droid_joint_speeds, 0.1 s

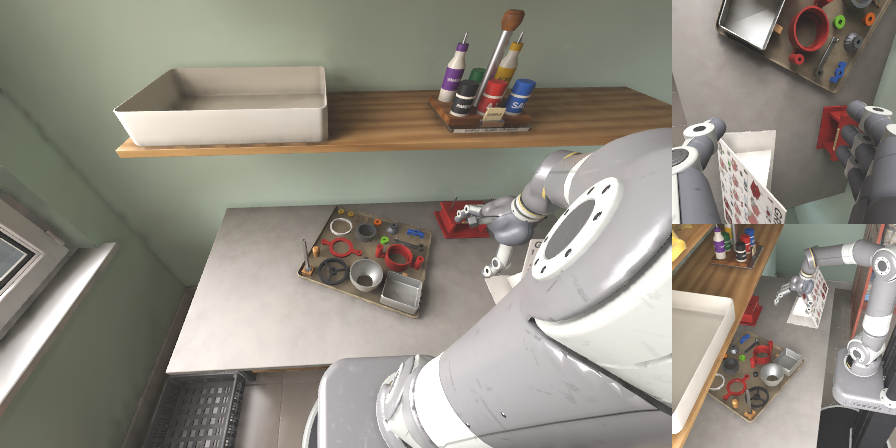R joints 35 -5 -7 124 -3 59 -65, 409 -250 1105, 27 0 -96, 96 0 27, 138, tips 0 -81 176, 30 80 178, 0 80 178, -30 80 178. Torso joints 750. Base. Camera 19 153 1619, 68 -3 -73, -4 -100 0

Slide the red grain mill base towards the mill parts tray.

[-0.08, 0.01, -0.07, -0.01, -0.01, 0.00, 0.01, 0.10, 0.000, 0.000, 0.000, 0.000, 0.000, 0.000, 0.000, 0.000, 0.000, 0.000, 0.000, 0.000, -0.093, 0.000, 0.000, 0.00]
